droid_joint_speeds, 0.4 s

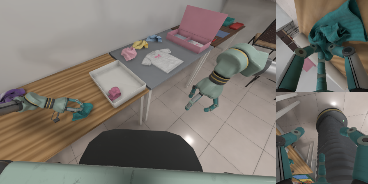R joints 89 61 -87 124 -114 106 26, 377 -258 1000, -10 14 -98, -99 -6 10, 89, tips 0 -53 147, 46 26 146, -46 26 147. L joints 56 75 -94 80 -43 57 55, 424 393 825, 24 -73 -65, -20 61 -76, 3, tips 0 15 147, 6 -4 146, -5 -5 146. Torso joints 399. Base. Head 3 52. Camera 100 5 1427, 62 3 -79, 5 -100 0

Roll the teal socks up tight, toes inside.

[0.00, 0.00, 0.00, 0.00, 0.00, 0.00, 0.00, 0.37, 0.000, 0.000, 0.000, 0.000, 0.000, 0.000, 0.000, 0.000, 0.000, 0.45, 0.05, -0.30, 0.46, -1.05, -0.23, 1.18, 1.00, 0.000, 0.000, 0.000, 0.000, 0.000, 0.000, 0.000, 0.000, 0.000, 0.000, 0.000, 0.000, 0.000, 0.00, 0.00]
